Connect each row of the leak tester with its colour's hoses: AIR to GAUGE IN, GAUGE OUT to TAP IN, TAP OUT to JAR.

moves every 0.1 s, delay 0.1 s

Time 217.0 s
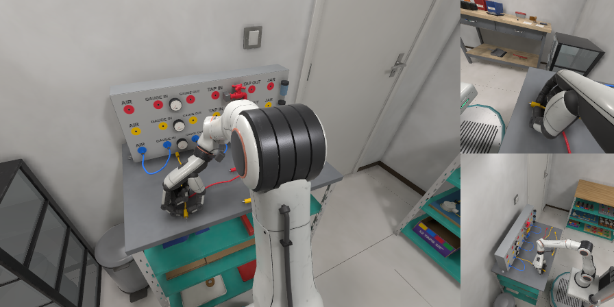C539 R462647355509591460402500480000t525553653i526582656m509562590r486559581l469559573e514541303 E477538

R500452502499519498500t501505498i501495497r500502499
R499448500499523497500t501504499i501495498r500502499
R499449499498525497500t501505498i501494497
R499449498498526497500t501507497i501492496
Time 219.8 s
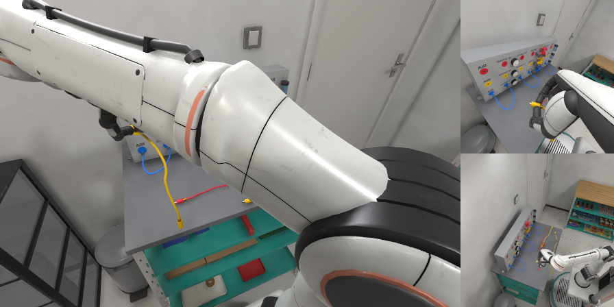C539 R438574361477594525575501566000t525553653i526582656m509564589r486561579l469560572e519535273 E477538

R475506516512522498500
R477510524511522497500
R482516534508520496500
R487522543506517495500
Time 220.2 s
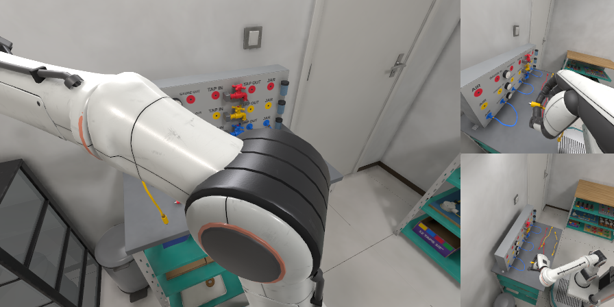C539 R428577370493588547592488537000t525553653i526582656m509564589r486561579l469560572e496540284 E477538

R497527550504514493500
R505532554503511490500
R512536555503508488500
R515537551503504487500
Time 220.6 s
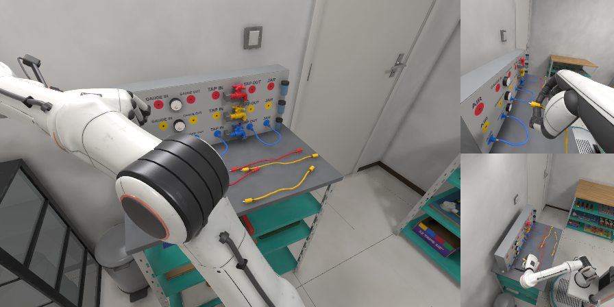C539 R428589392513585552595475517000t525553653i526582656m509564589r486561579l469560572e478552299 E477538

R517539548504499485500
R517541546505495483500
R515540539505492482500
R511535531504489483500
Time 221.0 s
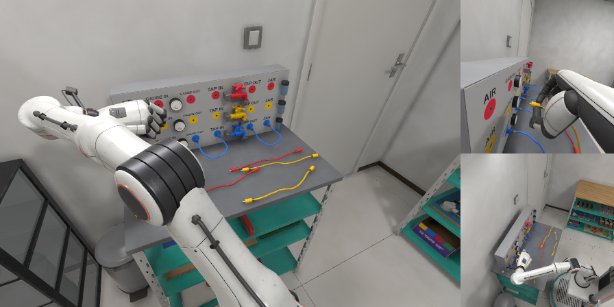C539 R436605413531576557586452516000t525553653i526582656m509564589r486561579l469560572e473560308 E477538

R506524520503488486500
R503514511502489489500
R501504503501491492500
R500501499500494495500
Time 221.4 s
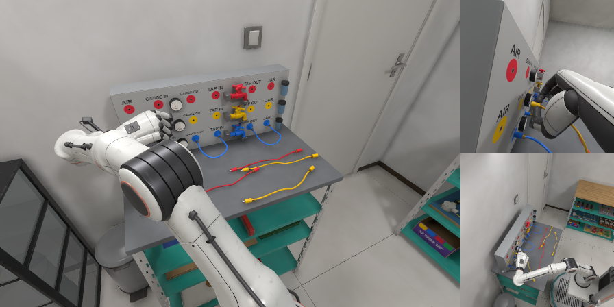C539 R438614422536567565572436527000t525553653i526582656m509564589r486561579l469560572e473560308 E477538

R500499499500496498500
Rt503510496i502490495
Rt502505498i501494497
R502499499t502504499i501495498
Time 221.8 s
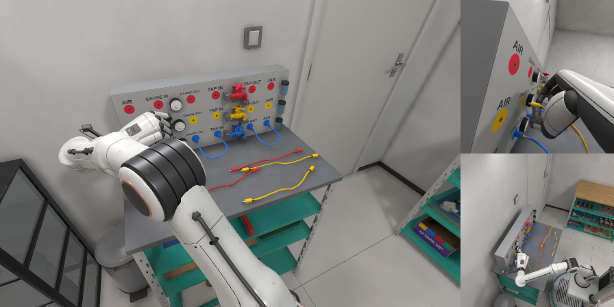C539 R438614422535566567568433530000t526553654i526582656m509564589r486561579l469560572e474559308 E477538

hold
hold
hold
hold
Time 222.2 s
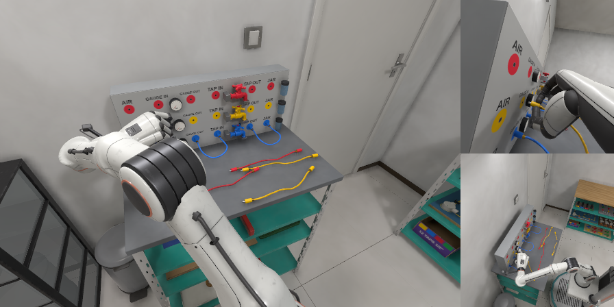C539 R438614422535566567568434530000t526552654i526582656m509564589r486561579l469560572e474559308 E477538

hold
R502499500
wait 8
R500500504498497498500t500509496i501492496m500500501r500500501l501499501
R499502508496495497500t501512495i502490495
R499501508
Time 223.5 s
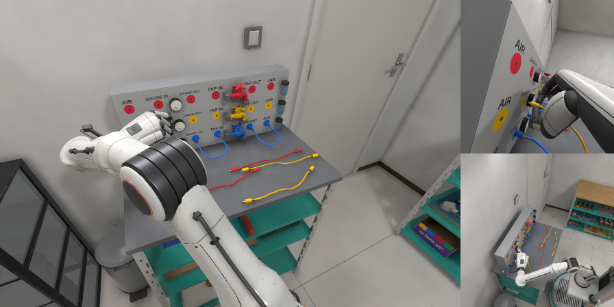C539 R437615424534567566566433534000t526553654i526582656m509564589r486561580l469559572e475559308 E477538

R498500506t502514493i503486493r499500499
R498499504i502487493m500500499l500501499
R500499503t501511495i502489495
R501498502
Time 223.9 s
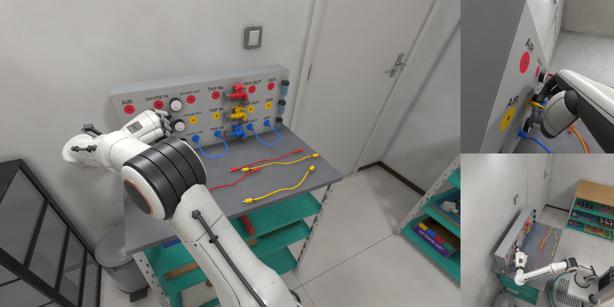C539 R436615426534567566565433535000t526553654i526582656m509564589r485561579l469560572e474560309 E477538

R500498502501501501500
R499500502502502501500t502514494i502486493
R498501501502502501500t503516492i503484491
R499500501502501501500t503519490i503481489
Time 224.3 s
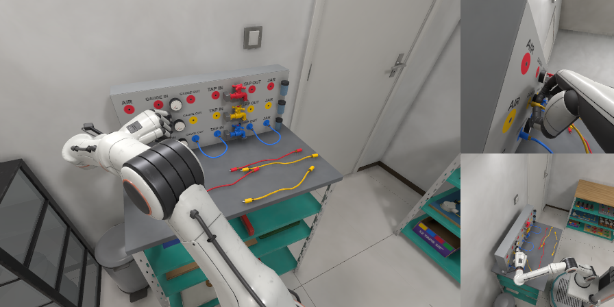C539 R436615426535566566567433532000t525554654i527582656m509564589r485561579l468560572e473561310 E477538

R500500502502501501500t504521489i503479487
Rt504522488i501476485
Rt505524487i501475485
Ri504476486
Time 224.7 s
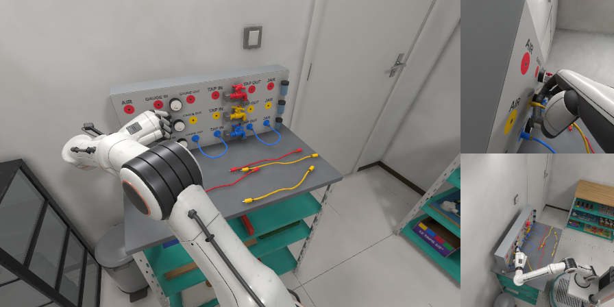C539 R436615426534565567568433530000t525554653i526582655m509564589r485561579l468560572e472562311 E477538

R500499501
hold
hold
R499499503500501500500
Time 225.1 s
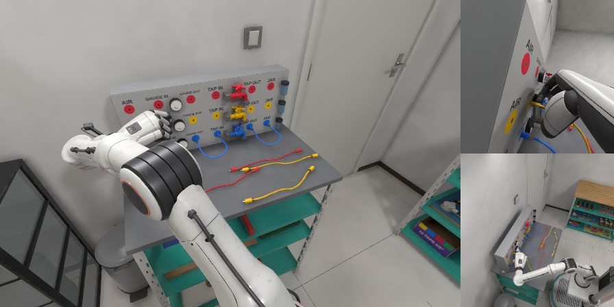C539 R436615426535565567568433530000t525554653i526582656m509564589r485561579l468560572e472562311 E477538

R499500504501502500500
R498500505501502501500
R497500507501502501500
R497500507502502500500
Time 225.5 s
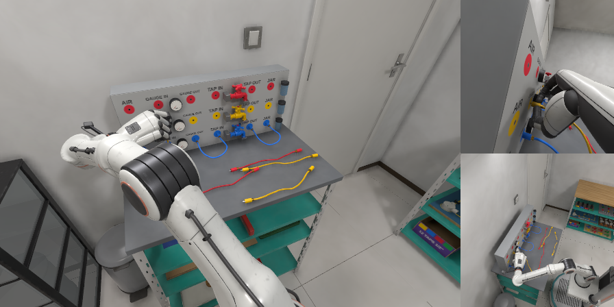C539 R435615427536565567570434527000t524555653i526582656m509564589r485561579l468560572e470565312 E477538

R497502508502502500500t504523487
R498501509499499499500
R499499509496495498500
R500500506496496498500
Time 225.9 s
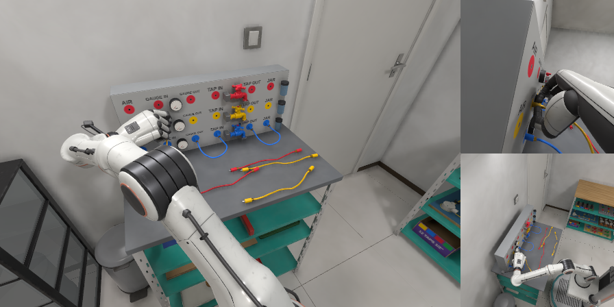C539 R435615429535565567569434528000t522555653i526582655m509564589r485561579l468560572e470565313 E477538

R499499504
R499499504499499499500
hold
hold
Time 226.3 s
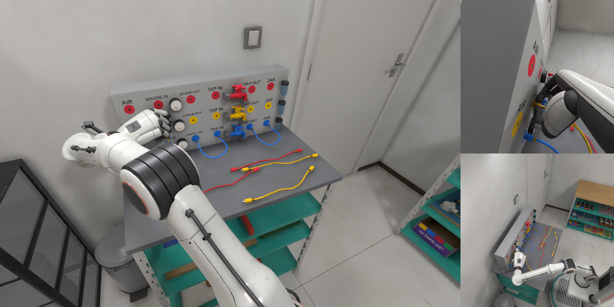C539 R435615429535565567568433529000t523555653i526582655m509564589r485561579l468560572e471564312 E477538

R501499501497497498500t504520489i504479488
R503498498495495497500t502509496i502491496
R503498498t499500500i500499500
Rt499499500i500501500
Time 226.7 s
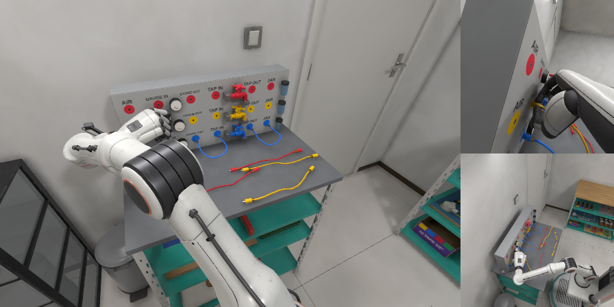C539 R435615428533567566565433535000t524553654i526582656m509564589r485561579l468560572e473561310 E477538

Rt499499499i499501500
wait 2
R501499498i500500499
R500495494t499501499
R498489488r501500500l499500500
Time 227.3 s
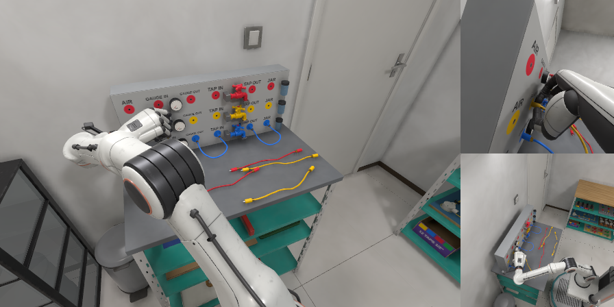C539 R435615427534567566565433535001t523551653i525584656m509564589r485561579l468560572e473561310 E477538

R495480480
R494472473499499500500t501496501i500503501m500498507r501499502l500499502
R493467470496496499500t501493502i499505501m500499508r500497509l502496505
R494468471493493497500t501493502i499505501m500500508r499498506l502497509
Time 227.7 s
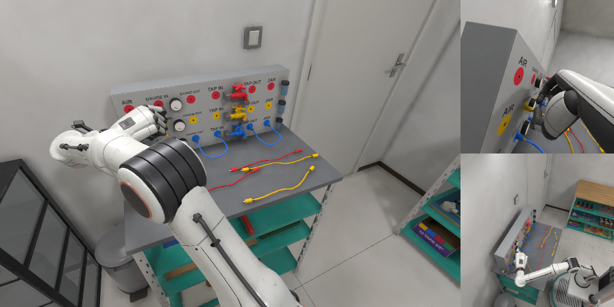C539 R433606418533568566564433537003t523550653i525586656m509563593r486560581l468559573e477554303 E477538

R496477477487487495500t501495501m500500508r499499504l501499504
R499487482481481493500m500499507r500497505l501500502
R502493484479477493500m500498505l501500502
R503497484480475494500m500500503r500499504
